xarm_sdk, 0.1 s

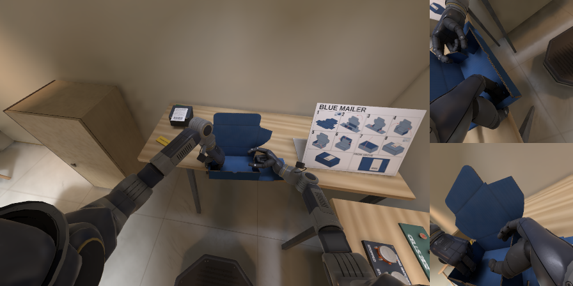R 559 -78 69, -10 98 -18, 99 11 10, 47, tips 18 17 124, 23 78 125, 8 80 125, -10 41 65, -21 39 59. L 507 102 33, -4 37 -93, -10 92 37, 6, tips 17 -38 122, 23 -59 124, 6 -59 123, -10 -41 60, -21 -40 53. Base. Camera 109 12 665, 65 11 -75, 16 -99 0
right.set_servo_cartesian([559.3, -77.5, 68.5, 150.1, -78.1, 125.9])
right.set_gripper_position(413)
right.move_thumb(18.3, 17.1, 124.3)
right.move_index(23.2, 77.7, 124.9)
right.move_middle(8.2, 79.7, 125.5)
right.move_ring(-9.7, 40.6, 65.1)
right.move_little(-21.2, 38.7, 58.7)
left.set_servo_cartesian([506.5, 102.1, 32.7, 158.1, 0.1, -174.0])
left.set_gripper_position(53)
left.move_thumb(16.9, -38.0, 121.9)
left.move_index(23.3, -58.7, 123.7)
left.move_middle(6.2, -59.4, 122.6)
left.move_ring(-9.7, -41.0, 59.5)
left.move_little(-21.1, -40.1, 53.2)
base.move(0.0, 0.0, 0.0)

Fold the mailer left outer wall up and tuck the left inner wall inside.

right.set_servo_cartesian([558.6, -76.2, 62.3, 153.1, -78.9, 123.1])
right.set_gripper_position(406)
right.move_thumb(15.1, 16.8, 124.2)
right.move_index(23.2, 77.4, 124.9)
right.move_middle(6.1, 77.9, 125.5)
right.move_ring(-9.7, 40.7, 65.2)
right.move_little(-21.0, 38.7, 58.8)
left.set_servo_cartesian([505.9, 104.3, 32.1, 162.7, -0.2, -174.0])
left.set_gripper_position(0)
left.move_thumb(17.7, -66.3, 108.1)
left.move_index(21.4, -46.6, 118.8)
left.move_middle(5.4, -46.9, 116.7)
left.move_ring(-9.8, -41.4, 58.4)
left.move_little(-21.1, -40.9, 51.8)
base.move(0.0, 0.1, 0.0)
